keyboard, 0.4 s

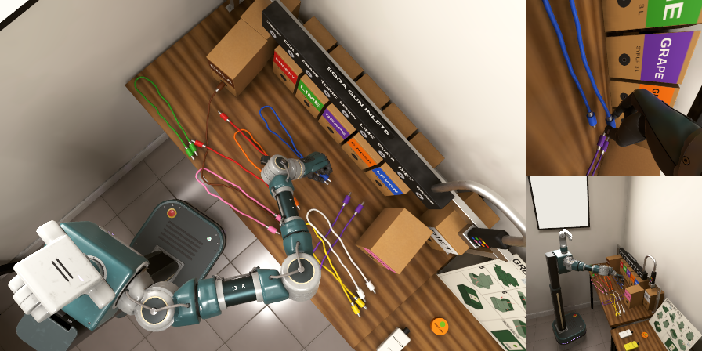R 209 1280 110, 56 69 -46, 60 4 80, 5, tips 17 33 124, 16 60 126, 7 45 62, -10 44 56, -22 42 51. Base. Camera 1338, 1 100 9, 100 -1 0

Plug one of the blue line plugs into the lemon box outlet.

> d8 r4 s4 k2 q10 j1 x5
